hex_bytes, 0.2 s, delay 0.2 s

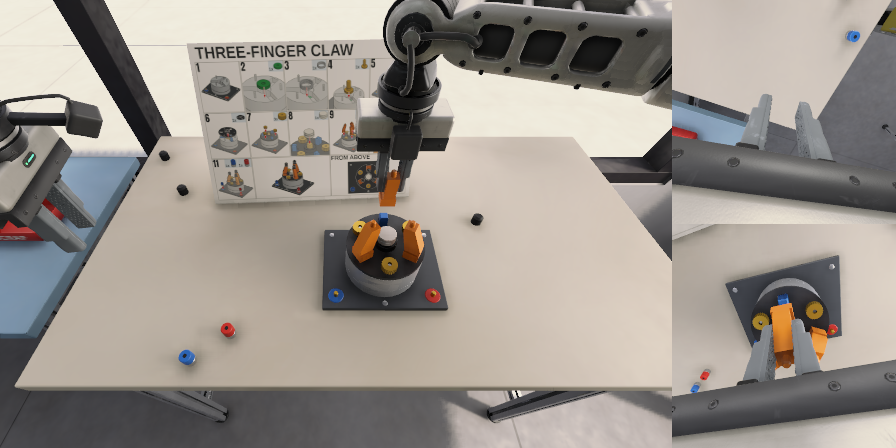R 81 318 332, 0 100 0, 100 0 0, 17. L -314 295 223, 0 100 0, 16 0 -99, 26. Base. Head 0 52. Camera 493, 0 78 62, 100 0 0

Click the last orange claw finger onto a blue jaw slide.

7FA7FD85E800800800FF2800800800800800800C2B800800800800800
